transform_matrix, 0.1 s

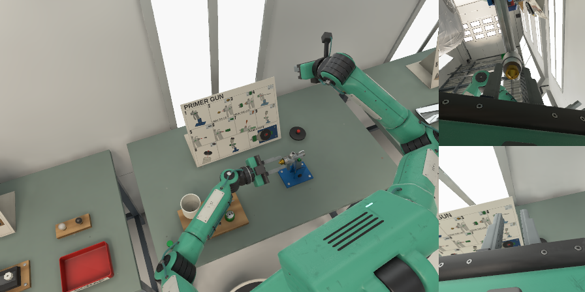R 635 -484 447, 75 -20 -63, -26 -97 0, 26. L 477 -313 175, -20 -98 1, 90 -18 39, 28. Base. Camera 114 189 1180, 46 -29 -84, -55 -84 -1
right matrix: 0.609 -0.258 0.750 0.635 -0.166 -0.966 -0.197 -0.484 0.776 -0.005 -0.631 0.447; gripper: 0.026
left matrix: 0.378 0.904 -0.200 0.477 -0.087 -0.181 -0.980 -0.313 -0.922 0.388 0.010 0.175; gripper: 0.028
base: 0.000 0.000 0.000

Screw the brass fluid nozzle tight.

left matrix: -0.071 0.977 -0.200 0.477 0.007 -0.200 -0.980 -0.313 -0.997 -0.072 0.007 0.174
